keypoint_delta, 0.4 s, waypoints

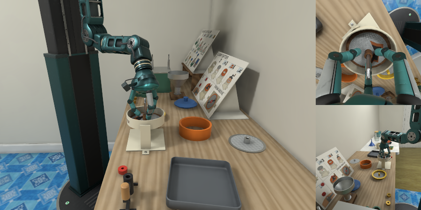R -46 298 688, 0 100 0, -37 0 93, 39, tips 0 -29 152, 23 13 152, -24 14 152. Base. Camera 412, 0 36 93, 100 0 0

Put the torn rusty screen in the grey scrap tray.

R500509500496500510504500489t500500501i500500501m500500501 B500500500
